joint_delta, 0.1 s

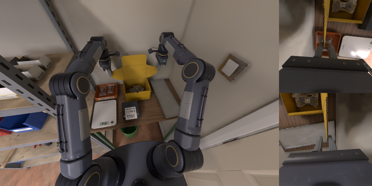R joints 4 44 9 45 -23 87 -87, 629 -278 1079, 9 5 -99, 100 -3 9, 18. L joints -22 54 -14 40 -6 87 -78, 637 89 1080, 8 -5 -100, -100 2 -8, 18. Torso joints 516. Base. Head -11 50. Camera 50 -16 1524, 62 -12 -77, -19 -98 0

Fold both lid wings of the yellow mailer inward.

R499502500496500502500497 L500500500500500501500497 B500500500
